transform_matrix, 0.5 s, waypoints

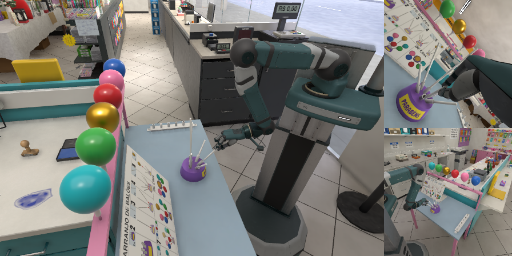R 311 -302 28, 31 -50 -81, 57 -59 57, 0, tips 15 34 125, 16 52 126, 6 44 69. Base. Camera 978 -18 673, -67 -43 -60, -55 83 3
matrix: 0.762 0.571 0.305 0.311 0.639 -0.588 -0.496 -0.302 -0.104 0.573 -0.813 0.028; gripper: 0.000; thumb: 0.015 0.034 0.125; index: 0.016 0.052 0.126; middle: 0.006 0.044 0.069
base: 0.000 0.000 0.000

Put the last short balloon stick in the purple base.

matrix: 0.778 0.525 0.345 0.313 0.625 -0.590 -0.511 -0.304 -0.064 0.614 -0.787 0.024; thumb: 0.015 0.041 0.123; index: 0.016 0.051 0.125
